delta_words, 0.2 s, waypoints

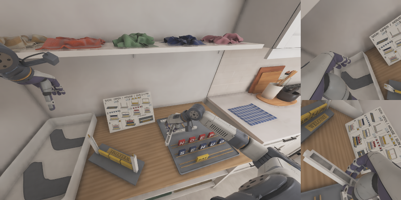R 138 538 427, 2 100 7, -91 -1 42, 17, tips 15 31 124, 24 62 126, 6 63 125, -10 42 56, -22 42 51. L -386 234 342, 0 100 0, 37 0 -93, 96, tips 15 12 123, 21 -106 124, 4 -106 125, -13 -107 122, -28 -104 102. Base. Head -22 35. Camera 745, 0 57 82, 100 0 0

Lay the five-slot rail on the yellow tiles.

R left 59 up 31 near 27 ccw 17 close 15t502516495i498490497m500493497r499499501l501500500 L right 0 tipaway 0 B500500500
